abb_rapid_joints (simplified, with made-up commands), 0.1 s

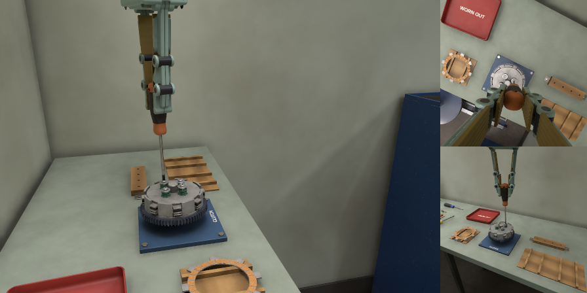R joints 1 34 96 0 50 -59, 822 -14 270, 0 1 -100, 84 -54 0, 31. Torso joints 153. Base. Camera 429 524 395, 42 -85 -32, -90 -44 0
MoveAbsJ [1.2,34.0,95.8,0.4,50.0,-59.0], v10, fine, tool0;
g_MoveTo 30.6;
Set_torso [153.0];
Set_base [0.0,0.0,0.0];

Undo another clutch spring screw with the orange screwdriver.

MoveAbsJ [1.0,34.1,96.0,0.0,49.9,-79.1], v20, fine, tool0;
g_MoveTo 21.4;
